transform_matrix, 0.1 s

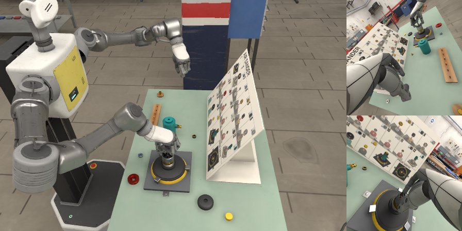R 577 -235 110, 7 2 -100, 100 1 7, 4, tips 17 36 122, 18 65 124, 7 47 76, -11 43 71. L 571 218 173, 0 0 -100, -54 84 0, 14, tips 16 -29 122, 18 -72 124, 7 -47 80, -11 -43 72. Base. Camera 729 -917 910, -13 74 -66, 99 14 -4
right matrix: -0.007 0.997 0.074 0.577 1.000 0.006 0.018 -0.235 0.018 0.074 -0.997 0.110; gripper: 0.004; thumb: 0.017 0.036 0.122; index: 0.018 0.065 0.124; middle: 0.007 0.047 0.076; ring: -0.011 0.043 0.071
left matrix: -0.842 -0.540 0.002 0.571 -0.540 0.842 0.003 0.218 -0.003 0.002 -1.000 0.173; gripper: 0.014; thumb: 0.016 -0.029 0.122; index: 0.018 -0.072 0.124; middle: 0.007 -0.047 0.080; ring: -0.011 -0.043 0.072
base: 0.000 0.000 0.000

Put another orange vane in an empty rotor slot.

right matrix: -0.007 0.997 0.073 0.577 1.000 0.006 0.019 -0.235 0.018 0.073 -0.997 0.114; thumb: 0.017 0.035 0.122; middle: 0.006 0.047 0.081; ring: -0.011 0.044 0.071
left matrix: -0.841 -0.540 0.002 0.571 -0.540 0.841 0.002 0.218 -0.002 0.001 -1.000 0.178; thumb: 0.016 -0.030 0.122
